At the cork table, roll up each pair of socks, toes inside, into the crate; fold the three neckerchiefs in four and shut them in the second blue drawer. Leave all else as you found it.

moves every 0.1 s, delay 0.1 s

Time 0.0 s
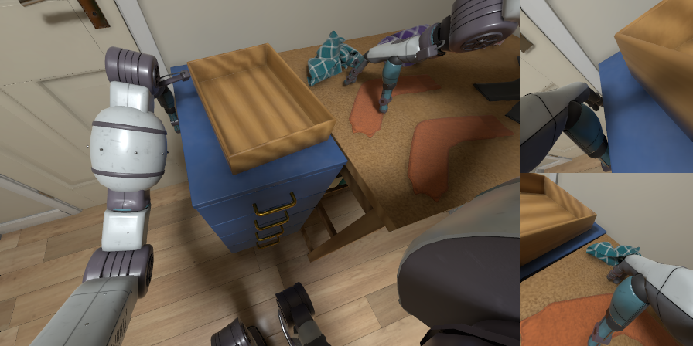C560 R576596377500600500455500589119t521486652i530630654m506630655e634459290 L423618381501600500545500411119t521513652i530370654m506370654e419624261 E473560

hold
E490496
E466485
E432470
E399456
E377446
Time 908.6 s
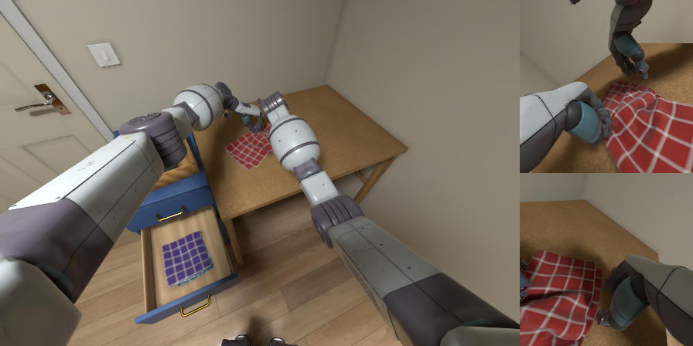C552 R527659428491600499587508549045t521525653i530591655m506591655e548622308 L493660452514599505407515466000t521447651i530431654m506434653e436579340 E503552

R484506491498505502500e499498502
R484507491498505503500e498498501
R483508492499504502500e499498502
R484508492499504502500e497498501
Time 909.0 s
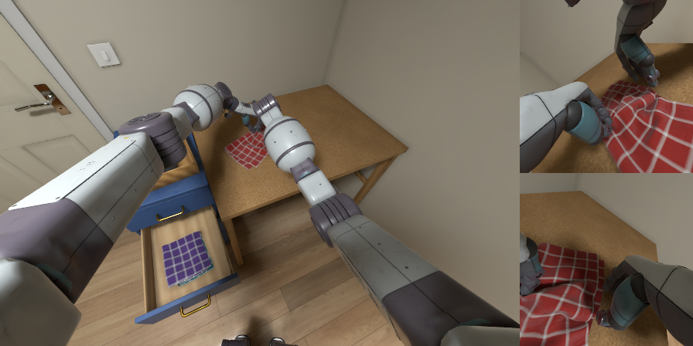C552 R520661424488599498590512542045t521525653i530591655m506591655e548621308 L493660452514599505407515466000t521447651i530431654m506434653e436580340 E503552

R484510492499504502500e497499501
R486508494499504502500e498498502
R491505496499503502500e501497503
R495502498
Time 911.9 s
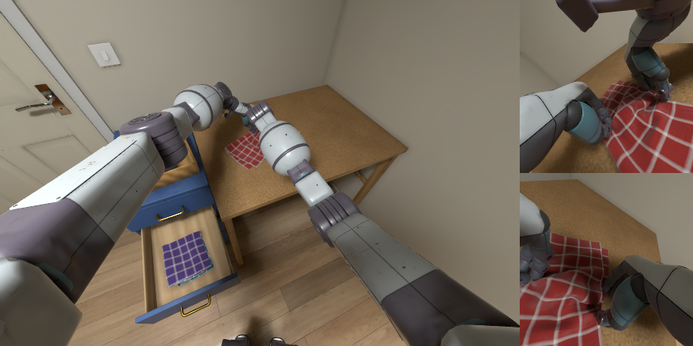C552 R514667421485599497592515536044t521525653i530589654m506591654e547621308 L493660452514599505407515466000t521447651i530431654m506434653e436580340 E503552

R507502502i500503501
R507503502i500504501
R508503502i500505501
R508503502i500506501
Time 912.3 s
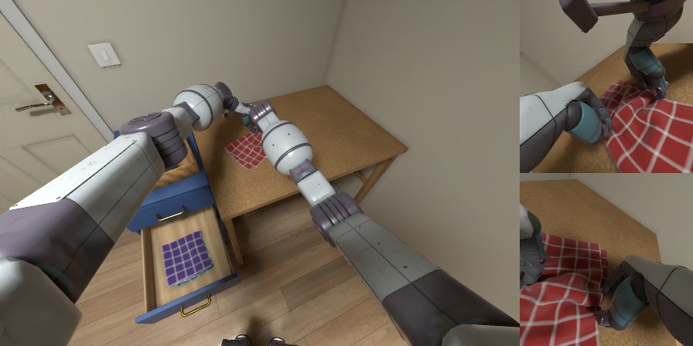C552 R516667422485599497592515536044t521525653i530588654m506591654e549621309 L493660452514599505407515466000t521447651i530431654m506434653e436579340 E503552

R508503502i500507501
R507503502m500501500
R508503502i500508501
R508503502
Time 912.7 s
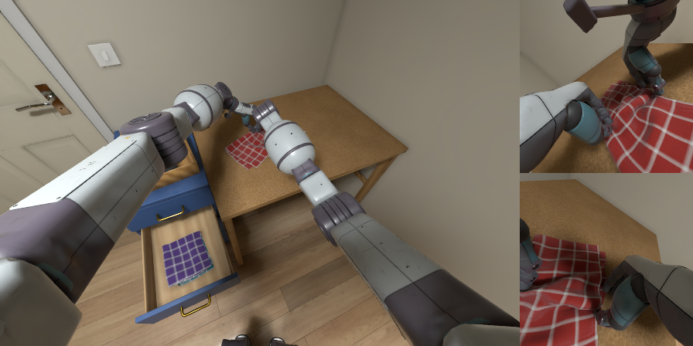C552 R519667423485599497592515536044t521525653i530588654m506591654e550621309 L493660452514599505407515466000t521447651i530431654m506434653e436580340 E503552

R507503502i500509501
hold
Ri500509501
hold
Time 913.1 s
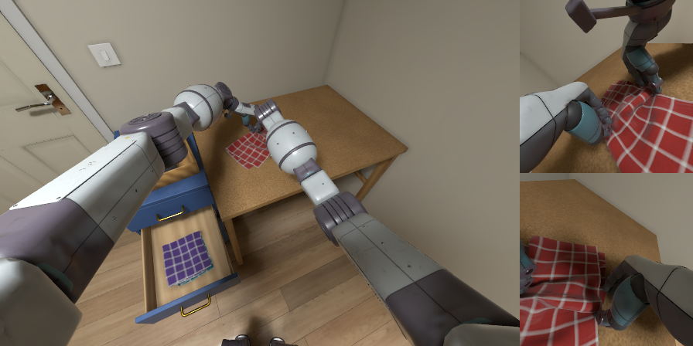C552 R521667423485599498592515536045t521525653i529590655m506591654e551620309 L493660452514599505407515466000t521447651i530431654m506434653e436580340 E503552

Ri501509501
R501504500499500499500
R501504500500500498500
R500504500500500496500
R500505499500499495500
R500505499501499495500
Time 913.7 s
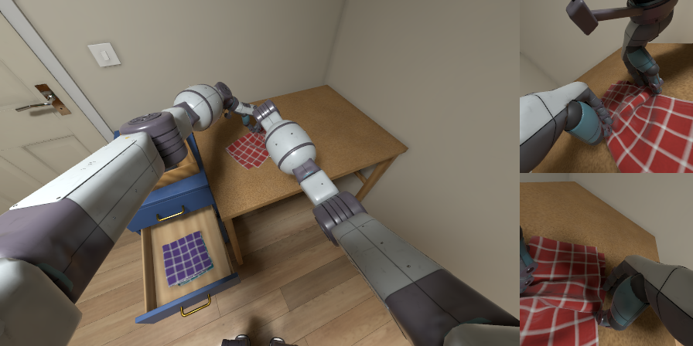C552 R521667423488599498592512537046t521525653i530592655m506591654e550620309 L493660452514599505407515466000t521447651i530431654m506434653e436580340 E503552

R500505499501499494500
R499505499501499494500
R499505500500500494500
R499505500500500495500i499505500
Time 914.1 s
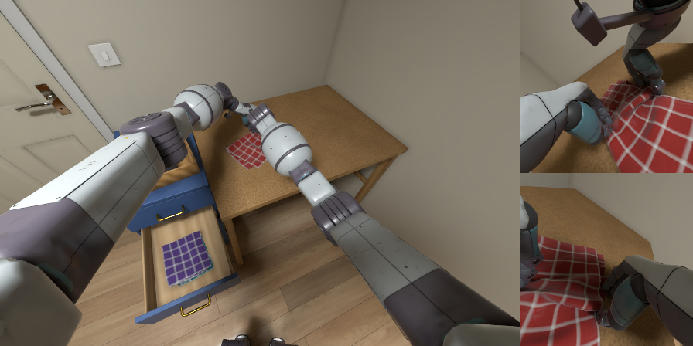C552 R520668423496600500592504539047t521525653i530593655m506591654e549620309 L493660452514599505407515466000t521447651i530431654m506434653e436580340 E503552

R500505500500500496500i499504500
hold
R501504499500500499500t501501500i500501500
Rt501505500i500496500m500499500
